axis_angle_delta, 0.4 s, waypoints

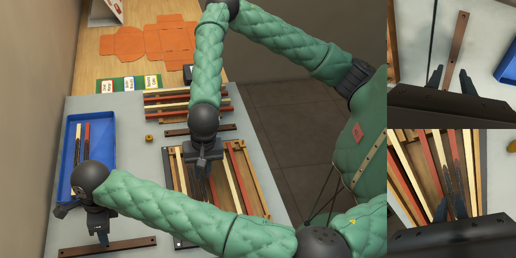R 691 32 76, 0 0 -100, 100 -2 0, 19. L 980 188 76, 0 0 -100, -2 -100 0, 40. Camera 865 814 966, -14 -73 -67, -98 18 0

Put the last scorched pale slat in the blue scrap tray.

right position: -0.2 0.0 -3.9; rotation: -0.19 -0.61 -0.77 0.7
left position: 0.0 0.0 0.0; rotation: -0.84 -0.10 -0.53 0.1
